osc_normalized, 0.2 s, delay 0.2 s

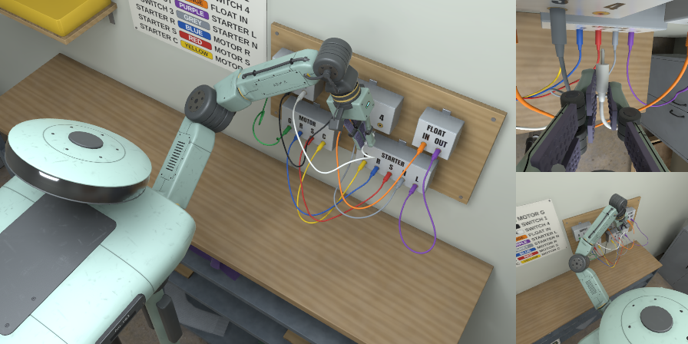R 663 -320 410, 18 -35 -92, 1 -93 36, 10. Base. Camera -238 -639 1410, 52 37 -77, 56 -83 -1

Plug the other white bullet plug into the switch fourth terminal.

[0.016, 0.001, -0.003, 0.006, 0.005, -0.003, 1.00, 0.000, 0.000, 0.000]
